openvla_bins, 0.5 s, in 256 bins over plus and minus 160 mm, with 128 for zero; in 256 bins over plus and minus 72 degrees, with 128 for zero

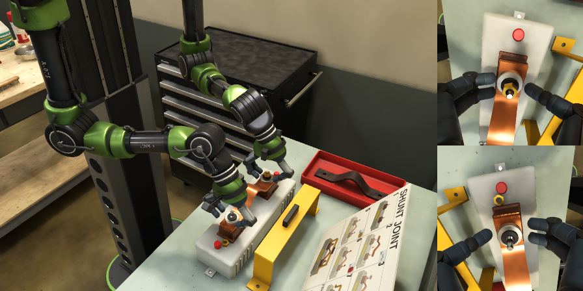R 27 193 888, 0 77 64, -77 -41 49, 48, tips 0 -33 129, 12 31 130, -12 32 130. L 139 96 1005, 1 78 62, 86 31 -40, 38, tips 0 28 129, 12 -27 130, -12 -27 131. Base. Camera 1683, -2 -78 -62

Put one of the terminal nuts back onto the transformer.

115 150 121 127 123 125 96 128 128 128 128 128 128 128 128 128 128 124 125 127 129 127 47 128 125 127 128 131 128 128 131 128 128 128 128
